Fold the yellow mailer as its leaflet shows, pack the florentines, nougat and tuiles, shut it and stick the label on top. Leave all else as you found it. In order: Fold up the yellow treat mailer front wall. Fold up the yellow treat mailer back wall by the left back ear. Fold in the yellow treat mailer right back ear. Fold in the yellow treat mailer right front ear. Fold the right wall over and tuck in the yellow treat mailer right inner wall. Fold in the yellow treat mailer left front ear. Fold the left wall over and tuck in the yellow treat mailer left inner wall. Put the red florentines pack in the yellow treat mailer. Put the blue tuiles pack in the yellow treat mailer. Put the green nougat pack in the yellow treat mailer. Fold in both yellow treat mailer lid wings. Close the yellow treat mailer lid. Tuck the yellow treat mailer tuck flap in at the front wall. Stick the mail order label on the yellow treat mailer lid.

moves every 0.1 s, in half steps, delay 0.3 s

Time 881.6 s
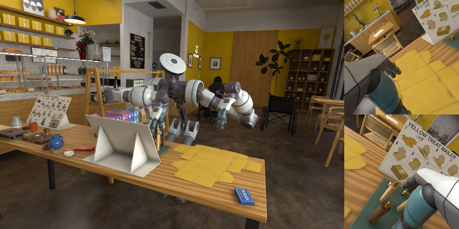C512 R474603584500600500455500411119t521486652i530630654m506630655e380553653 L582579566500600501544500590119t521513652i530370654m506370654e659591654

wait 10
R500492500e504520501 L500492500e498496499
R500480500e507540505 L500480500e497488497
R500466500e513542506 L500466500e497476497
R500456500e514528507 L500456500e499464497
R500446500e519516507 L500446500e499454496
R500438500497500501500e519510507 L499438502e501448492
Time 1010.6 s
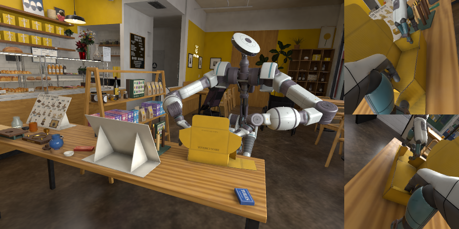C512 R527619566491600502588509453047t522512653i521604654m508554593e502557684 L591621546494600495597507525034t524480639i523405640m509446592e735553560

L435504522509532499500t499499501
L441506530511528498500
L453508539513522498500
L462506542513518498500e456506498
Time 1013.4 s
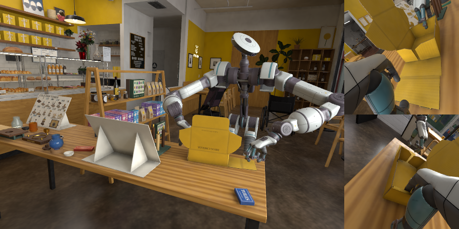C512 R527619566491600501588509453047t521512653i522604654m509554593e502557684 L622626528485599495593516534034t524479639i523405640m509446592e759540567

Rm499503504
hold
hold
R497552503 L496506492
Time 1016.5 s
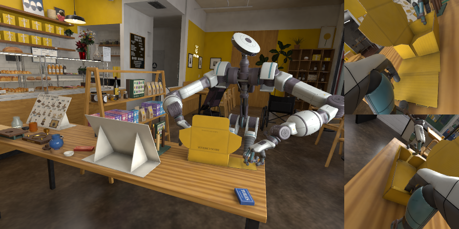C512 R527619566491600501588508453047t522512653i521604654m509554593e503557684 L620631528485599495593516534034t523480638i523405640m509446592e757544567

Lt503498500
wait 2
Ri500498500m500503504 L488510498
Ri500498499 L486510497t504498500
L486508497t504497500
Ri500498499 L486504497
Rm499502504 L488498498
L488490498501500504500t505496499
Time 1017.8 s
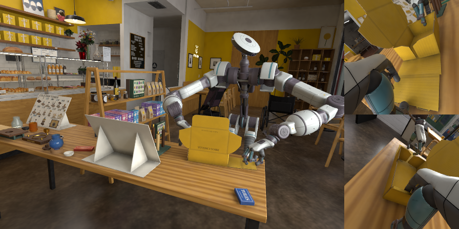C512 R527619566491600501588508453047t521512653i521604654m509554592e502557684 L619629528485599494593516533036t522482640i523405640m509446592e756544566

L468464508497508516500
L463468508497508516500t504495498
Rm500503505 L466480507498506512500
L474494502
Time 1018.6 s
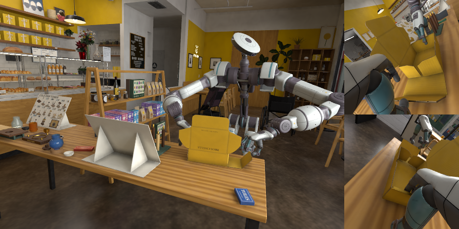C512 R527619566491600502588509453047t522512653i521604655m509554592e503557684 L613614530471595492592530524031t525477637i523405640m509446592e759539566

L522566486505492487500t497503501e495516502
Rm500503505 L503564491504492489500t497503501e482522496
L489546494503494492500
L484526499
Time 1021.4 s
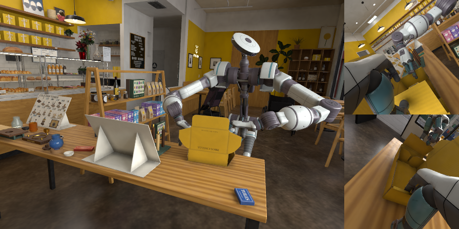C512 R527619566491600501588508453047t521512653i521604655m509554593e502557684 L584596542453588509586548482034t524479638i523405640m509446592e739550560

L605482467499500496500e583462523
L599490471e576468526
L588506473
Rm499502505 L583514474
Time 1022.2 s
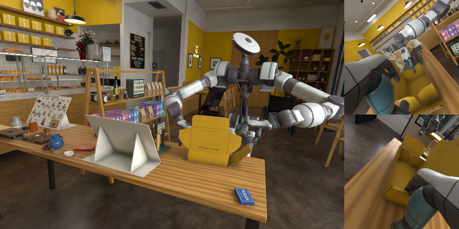C512 R527619566491600501588508453047t521512653i521604655m508554593e503557684 L608594537455589508587546483034t523479639i523405640m509446592e757544567

Rm500503504 L518518489
hold
hold
L517540487501500503500
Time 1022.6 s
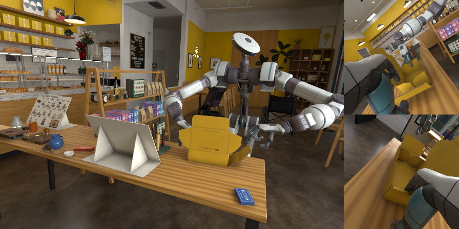C512 R527619566492600501588508452047t521512653i521604655m508554593e503557684 L623599533456589508588545483034t523479639i523405640m509446592e766542572

Rm500502504 L536576483502500507500
L531600485e502542520
L503590492e485542507
L466566501e470536496
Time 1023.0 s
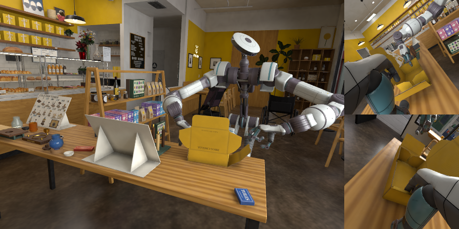C512 R527619566491600501588508453047t521512653i521604655m508554593e503557684 L624601532455589508587545483034t523479639i523405640m509446592e766542573

L439538511e462532489
Ri501498500 L419508514501500503500e457526483
Rm500503504 L416494517502500507500e456524480
L423480514502500507500e465516484
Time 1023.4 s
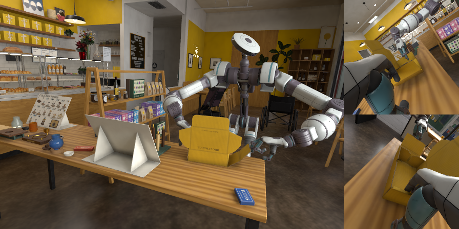C512 R527619566491600501588508453047t521512653i521604655m508554593e503557684 L626617532453588510586548483034t523479639i523405640m509446592e764551575

L435474511501500504500e471510486
L437478510501500504500i500499500e471508486
L435486511502500505500
Ri500498500 L433494511502498505500
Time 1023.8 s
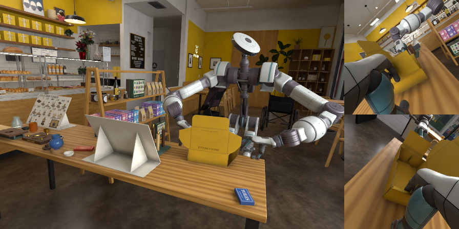C512 R527619566491600501588508453047t521512653i522604655m509554593e502557684 L611616536449586510584552483034t523479639i523405640m509446592e756556572

Rm500503505 L433502511501500504500
L439506511501500503500
L447510507
L456512506501498498500e469500485
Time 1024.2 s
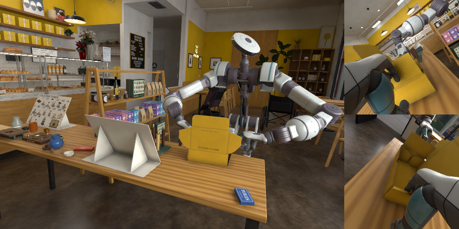C512 R527619566491600501588508453047t521512653i522604655m509554593e502557684 L599611539447584511582554484034t523479639i523405640m509446592e749558569

Ri500498500 L460518505499500496500i499497501
Rm499503505 L463520504498500489500i499496501
L467522503498500482500
L477516500497500478500i499497501
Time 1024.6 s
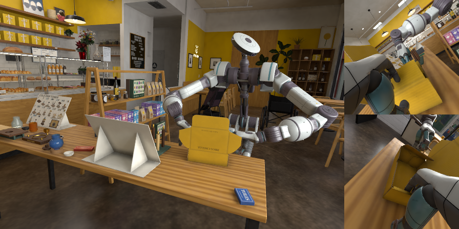C512 R527619566491600501588509453047t521512653i522604655m509554593e502557684 L588611542446583511582556484033t523479639i524407639m509446592e742561567

L486514497496500475500
Ri499498500 L491514497496500475500
L491514495497500473500i500500501e467438461
L496514494497500467500i500501501e461430459
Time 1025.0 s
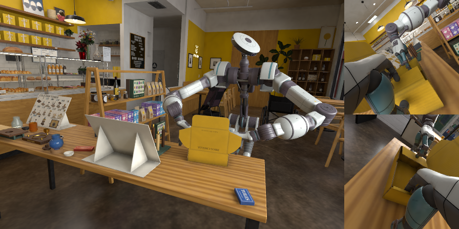C512 R527619566491600501588508453047t521512653i522604655m508554593e502557684 L583614543454588509587547483035t523479639i523403640m509446592e736556561

L500510494494500462500
L502512494494500458500i500502500
L502512494492500457500i500503500
L500512494494500458500i500503499
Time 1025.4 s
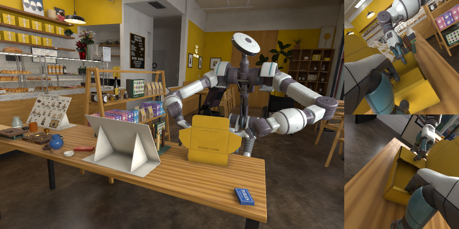C512 R527619566491600501588508453047t521512653i521604655m508554593e503557684 L583616543471596506594530482035t524479639i523402641m509446592e729544554

Ri500498500m500503504 L500512494494502458500
L500514494494500456500i500503499
L500516494492500457500e422464481
L498516493492500457500i500504499e417466484
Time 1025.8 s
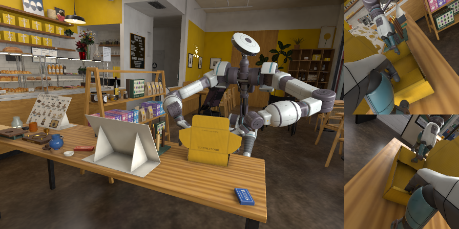C512 R527619566491600501588508453047t521512653i521604655m508554593e503557684 L586617543499600500598501481035t524479639i523403641m509446592e719533548

Ri501497500 L498516495494502458500e413470489
Rm499502504 L496516494494500458500
L496516494494500458500m500500501
L496520494494500458500
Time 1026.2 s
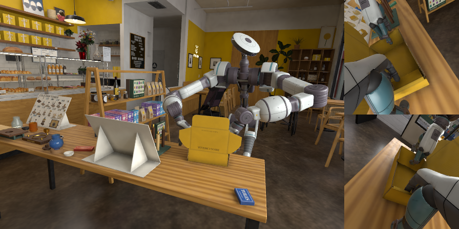C512 R527619566491600501588508453047t521512653i521604655m509555593e502557684 L588619542527596495594472482034t523479639i523403640m509446592e704526544

L495520496494500458500
L495520496494500458500i500500501
L495520496493502459500m500500501
Ri499498500 L500516494495502466500e423496514
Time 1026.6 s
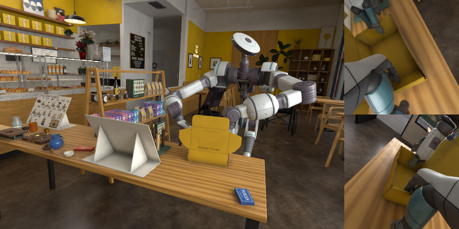C512 R527619566491600501588508453047t521512653i522604655m508555593e503557683 L589620542554584490582446484033t523479639i524406640m509446592e686522544

Rm500502504 L510514491497500473500
L517510489497500484500i499499502
Rm500501504 L521510488
Ri500497500 L521512488
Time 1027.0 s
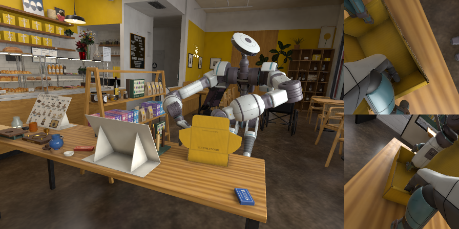C512 R527619566491600501588508453047t521512653i522604655m508555593e503557683 L588621542573567486565425487033t523479639i524406639m509446593e668522546

L519512488
L515512488
hold
Ri500496500m500502503 L505512491m500501500
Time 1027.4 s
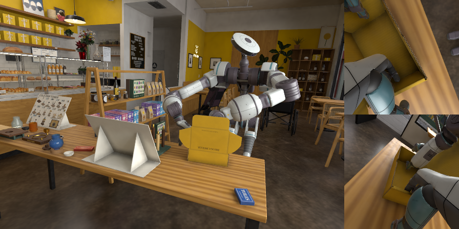C512 R527619566491600501588508453047t521512653i521605655m508554593e503557683 L591620541577562485561422488034t523479639i523404640m509446593e667521547

L496510494
Rm500502502 L487504495501498496500
L482496498
L484478499501498503500
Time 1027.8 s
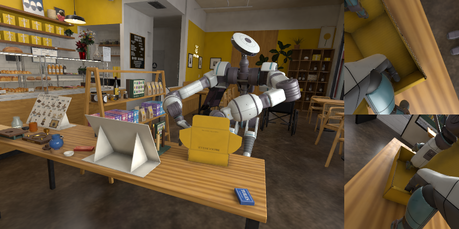C512 R527619566491600501588508453047t521512653i521605655m508554594e503557683 L591620541577562485560421488035t523479639i523403641m509445593e667521547

L491464497502500511500t499502503i499499503
L500458494505500523500i499498503e559470482
L506466494508500532500t499502503
L511476493508498539500t499503506i499497505
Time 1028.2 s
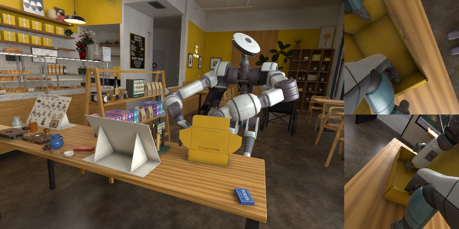C512 R527619566491600501588508453047t521512653i521604655m509554592e503557683 L589618542578561486560421488033t524479639i523405641m509446593e665521547

L513488494509500541500t500502503i500498502
L515498493509500541500t499504506i499496506
Ri500498500m500502504 L515504493509500541500t500502503i500499502
L511508493509498535500t499503505i499497505e588516503
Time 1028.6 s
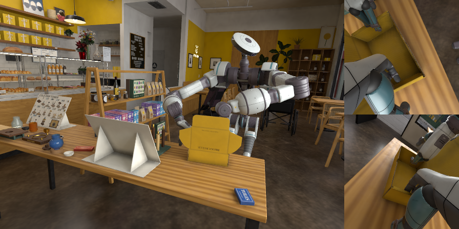C512 R527619566491600501588508453047t521512653i521604655m509554592e503557683 L590610542564576488575435486038t522482644i522402646m509446593e680516544

L506510494508500526500t501500501i500500501
L503512492505500521500t500501503i500498504
L505514493505500521500t498501502
L507516492507498530500t499502502
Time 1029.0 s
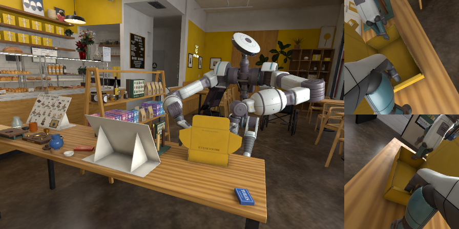C512 R527619566491600501588508453047t521512653i521604655m509554592e503557683 L592610541541591492589458483044t522486650i521398651m509446593e701519543

L511520491507500534500
Rm499501504 L509518493504500525500
hold
hold
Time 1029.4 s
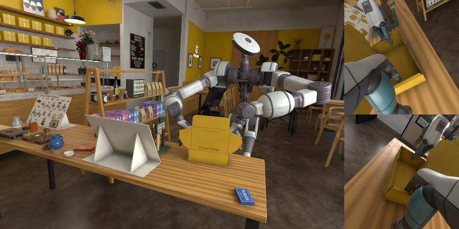C512 R527619566491600501588508453047t521512653i521604654m509554593e503557683 L593611541525597495595475482046t521488653i521396655m509446593e712523545

L493506495503500499500
hold
hold
Rm500502503
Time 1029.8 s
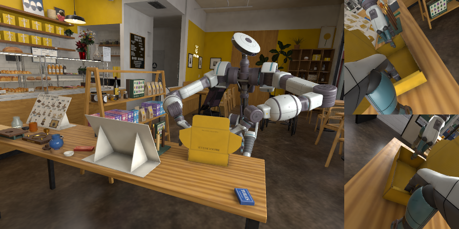C512 R527619566491600501588509453047t521512653i521604655m508554593e503557683 L594613541514599497597486481047t521488653i521396655m509446593e719526546

L500510494
Rm500503503 L505516491
L510522491
L507526492
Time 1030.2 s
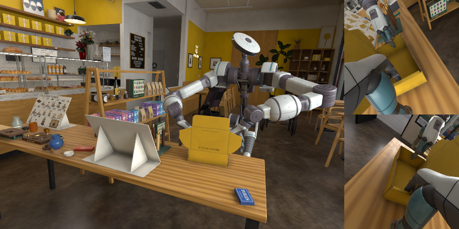C512 R527619566491600502588509453047t521512653i521604655m508554593e503557683 L594613541514599498597486481047t521488653i521396655m509446593e719526546

L502528494
L500530494
L498532495m500499500e496506501
L500538494i500502500m500499501e494506500
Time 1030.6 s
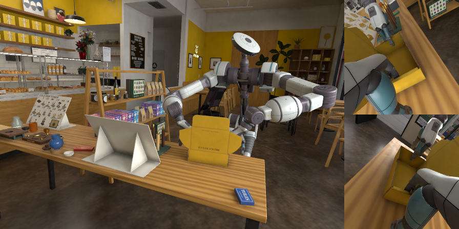C512 R527619566491600501588508453047t521512653i521604655m508554593e503557683 L596616540514599498597486481047t521488653i521395655m509446593e720527547

L502540494
Rm500501503 Lm500499503
hold
R496554505i501497500 Lm500499504
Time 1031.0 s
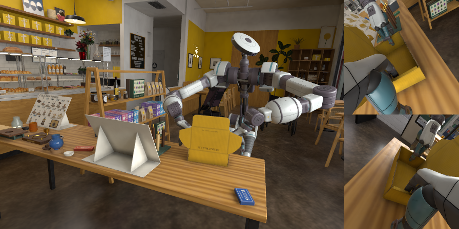C512 R527619566491600502588509453047t521512653i521605654m509555593e503557683 L595617540512599497597488481047t521488653i521396655m509446591e720528547

hold
Lm500498504
Rm499501503 Lm499498504
R497548503 L500530494
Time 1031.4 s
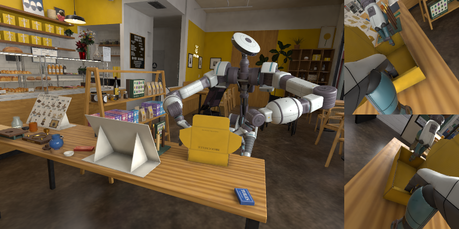C512 R527619566491600501588508452047t521512653i521604654m509555593e503557683 L595618540510599496598489481046t521488653i521396655m509446591e721528547

R503514497i500497500 L493506495m499498504
R510472495 L485476499m500498504
R514430496 L485436507i500500499m500498504
R510390501i500499500m500500499 L493402514t500502500i500498500m501500500e501448492
R508382513i500502500m500499498e481446493 L516404514501498498500t500506500i500494500m500501498e522448497
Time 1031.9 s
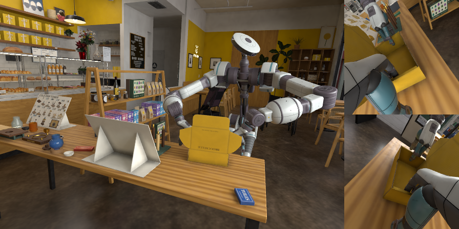C512 R527619566490599504587510452047t521512653i522604654m508554594e503557683 L595617540512599497597488481047t521488653i521396655m508445594e721528547

R505388517m500499498e480450497 L535422502502496501500t500509500i500491500m500501497e542460506
R497398514e482454502 L561448477503490503500t500511500i500490500m500501498e569474515
R487414514t500498500i500503500m500500499e484464509 L580470458502488505500t500511500i500490500e587484524
R466434526501510498500t500495500i500506500e479470529 L593478452502486507500t500511500i500490500e595488531
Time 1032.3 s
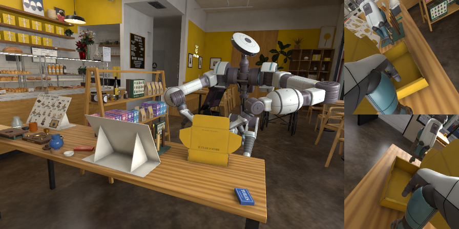C512 R529597567487599507587514453046t522512653i522603654m508555594e499549681 L595600542513599497597486482053t521491653i521392655m508445594e722520546

R448450539499520497500t500492500i500509500e477476553 L594478454502486507500t500509500e592488534
R427470551499526496500t500490500i500510500e477482572 L592476456500486506500t500510499i500491498
R413482556498528495500t500489500i500511500e478484581 L589474457500486506500
R406496558497528497500t500488500i500510500e481486586 L592478456501486504500
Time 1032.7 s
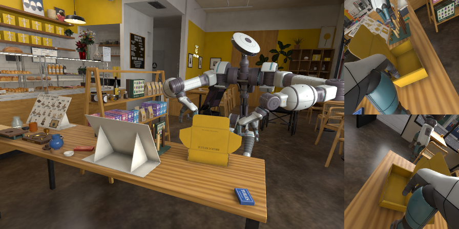C512 R525581570488599507585514450052t522509654i522608655m508555593e495541684 L611592534509600499599491490073t521506653i521378654m508445593e739516551

R406496558497528497500t500489499i500510499e482486587 L593478452502486505500
R408492557497528497500t500490498i500509498e486482582 L593476452502486507500
R408494559499530497500 L587480456502488507500
R408492559498530499500 L556486473
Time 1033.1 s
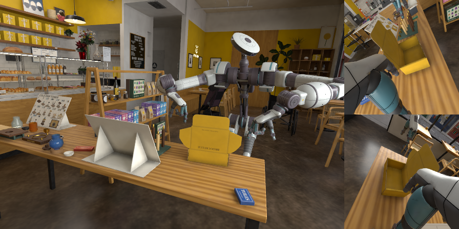C512 R507576582492599507574511434074t521494654i522622654m508555593e491537700 L629586525505600500600495500085t521513652i521371653m508446593e756513559

R406492558497528497500
R406496558497528497500 L498504499501500498500
R404492556497528497500e498474567
R406492556498528499500e499472563
